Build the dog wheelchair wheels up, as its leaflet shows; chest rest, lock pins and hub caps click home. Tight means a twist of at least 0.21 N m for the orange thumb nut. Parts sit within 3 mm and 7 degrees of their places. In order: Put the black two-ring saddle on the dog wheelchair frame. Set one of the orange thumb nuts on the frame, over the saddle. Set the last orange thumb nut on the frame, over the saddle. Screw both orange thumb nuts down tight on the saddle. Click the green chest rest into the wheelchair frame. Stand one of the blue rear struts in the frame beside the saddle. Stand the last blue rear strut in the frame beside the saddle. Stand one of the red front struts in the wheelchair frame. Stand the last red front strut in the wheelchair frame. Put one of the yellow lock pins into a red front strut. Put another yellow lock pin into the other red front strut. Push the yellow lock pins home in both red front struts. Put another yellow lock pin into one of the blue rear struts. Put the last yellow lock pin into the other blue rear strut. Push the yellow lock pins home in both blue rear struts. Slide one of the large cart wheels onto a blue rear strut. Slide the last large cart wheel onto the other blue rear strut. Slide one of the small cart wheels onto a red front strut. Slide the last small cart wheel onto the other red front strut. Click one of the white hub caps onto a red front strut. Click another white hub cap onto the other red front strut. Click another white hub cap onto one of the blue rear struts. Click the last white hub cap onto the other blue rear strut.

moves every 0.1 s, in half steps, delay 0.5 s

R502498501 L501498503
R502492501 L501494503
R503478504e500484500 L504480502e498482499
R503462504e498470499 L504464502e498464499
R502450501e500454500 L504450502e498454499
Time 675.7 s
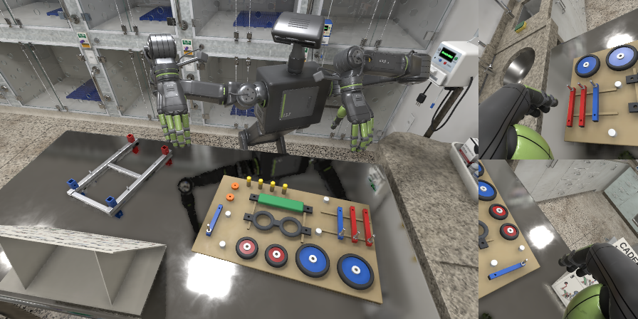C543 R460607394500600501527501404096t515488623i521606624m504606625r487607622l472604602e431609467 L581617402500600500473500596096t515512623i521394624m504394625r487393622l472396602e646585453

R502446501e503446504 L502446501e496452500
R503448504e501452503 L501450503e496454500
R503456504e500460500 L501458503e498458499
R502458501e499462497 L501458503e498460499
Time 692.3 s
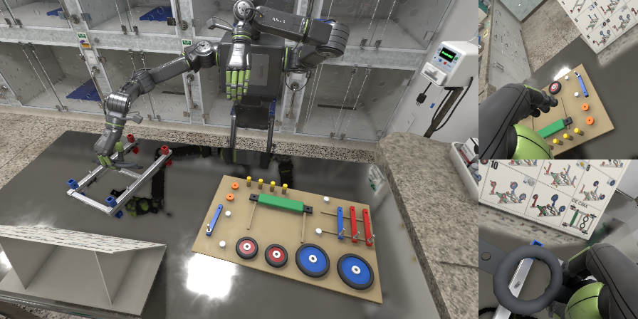C543 R387660407510599491453496412000t515540622i524554625m506551623r490543556l478542551e392627509 L495597441500600500515500599096t515512623i521394624m504394625r487393622l472396602e575565460

hold
R504498502498500499500 L501498503
hold
hold
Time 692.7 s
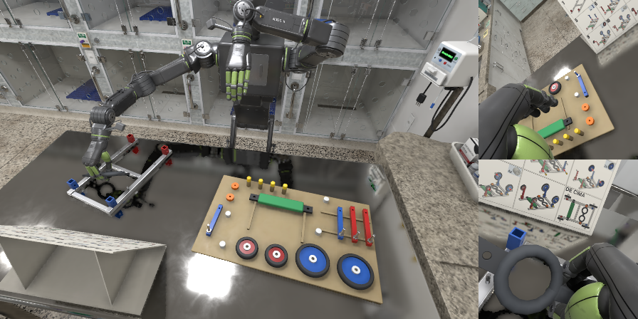C543 R377671406519597482457492410000t515540622i522554625m506551623r490543555l478542551e392630511 L495598441500600500515500599096t515512623i521394624m504394625r487393622l472396602e575565460

R503494504
R504492502
R502492501
R502490501
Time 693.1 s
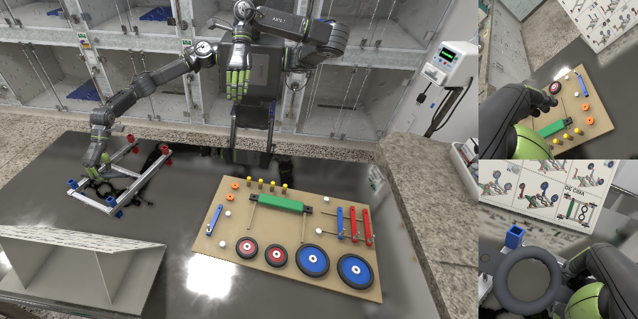C543 R377671405519596482457491410000t515540622i522554625m506551623r490543555l478542551e392630512 L495598441500600500515500599096t515512623i521394624m504394625r487393622l472396602e575565460

hold
R504494502
hold
hold
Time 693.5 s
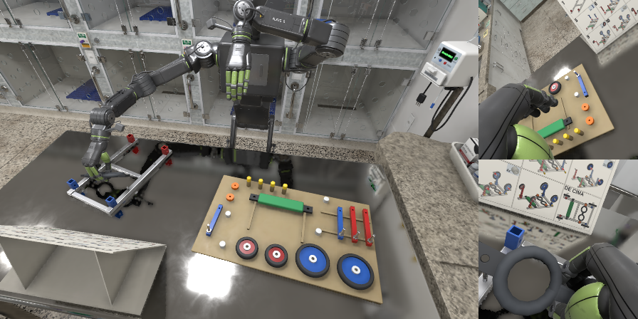C543 R377670406519596482457491410000t515540622i522554625m506551623r490543555l478542551e392630512 L495597441500600500515500599096t515512623i521394624m504394625r487393622l472396602e575565460

hold
R503498504504502500500t504513496i499489496m499496498
R504500505507504499500
R504502505511506497500
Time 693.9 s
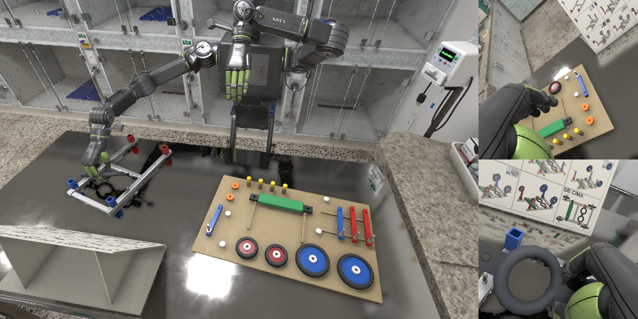C543 R377670405519596481457491410000t515540622i522554624m506551622r490543555l478542551e391630512 L495597441500600500515500599096t515512623i521394624m504394625r487393622l472396602e575565460

R504506506515508497500
R505506507517510497500
R506506505516510495500
R504506506516510495500
R505508507516510495500
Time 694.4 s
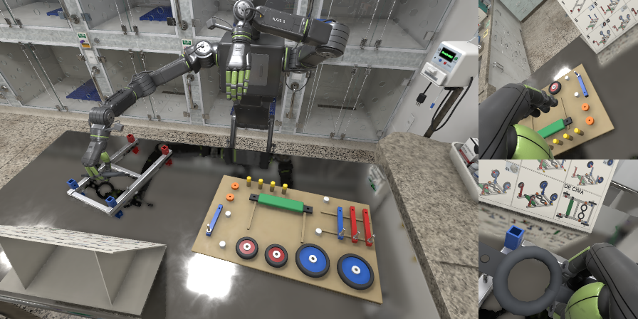C543 R377670406520597486454496411000t515540623i524554625m506551622r490543555l478542551e392630510 L495597441500600500515500599096t515512623i521394624m504394625r487393622l472396602e575565460

R505506507515510497500
R505506507513510497500
R504506505508508497500
R504508505505504498500t506513495
